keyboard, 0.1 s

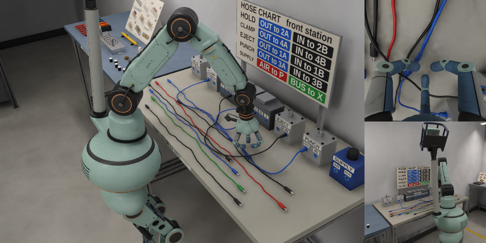R 209 978 1245, 8 100 3, 91 -9 39, 24, tips 0 -20 133, 17 10 133, -17 10 133. Base. Camera 1004, -4 56 83, 100 7 0

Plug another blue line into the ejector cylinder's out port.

> f6 x1
